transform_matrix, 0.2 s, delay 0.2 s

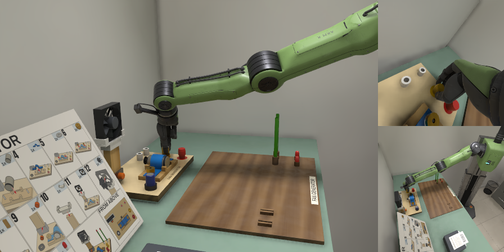R 351 -739 52, 0 0 -100, -65 -76 0, 16, tips 14 30 124, 24 62 126, 6 61 125, -10 41 57. Base. Camera 999 148 428, -62 -74 -27, -76 65 -3
matrix: 0.760 -0.649 -0.002 0.351 -0.649 -0.760 0.003 -0.739 -0.004 -0.001 -1.000 0.052; gripper: 0.016; thumb: 0.014 0.030 0.124; index: 0.024 0.062 0.126; middle: 0.006 0.061 0.125; ring: -0.010 0.041 0.057
base: 0.000 0.000 0.000

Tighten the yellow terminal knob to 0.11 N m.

matrix: 0.449 -0.886 0.118 0.351 -0.861 -0.464 -0.210 -0.737 0.240 -0.007 -0.971 0.052; gripper: 0.001; thumb: 0.017 0.049 0.118; index: 0.022 0.051 0.122; middle: 0.006 0.054 0.122; ring: -0.010 0.042 0.056
